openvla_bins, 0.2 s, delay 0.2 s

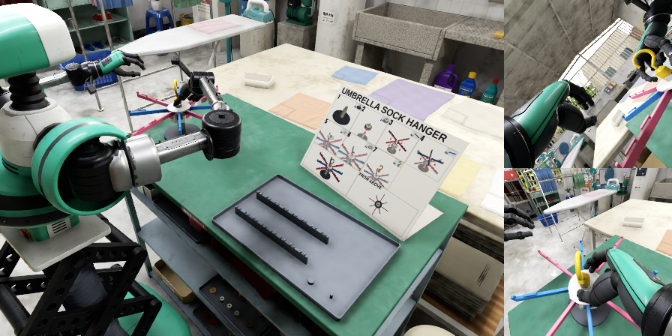R -267 -252 1279, -65 49 58, 25 -58 77, 45, tips 15 17 124, 24 77 125, 7 76 125, -10 40 66, -21 39 59. L -430 -374 1326, 67 9 74, -58 68 44, 18, tips 15 -30 125, 24 -63 125, 6 -63 125, -10 -40 66, -21 -39 60. Base. Camera 1578, 0 -80 -61

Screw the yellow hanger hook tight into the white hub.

127 128 128 129 96 106 118 128 128 128 128 128 128 128 128 128 128 128 128 128 128 128 128 128 128 128 128 128 47 128 128 128 128 128 128 128 128 128 128 128 128 128 128 128 128 128 128
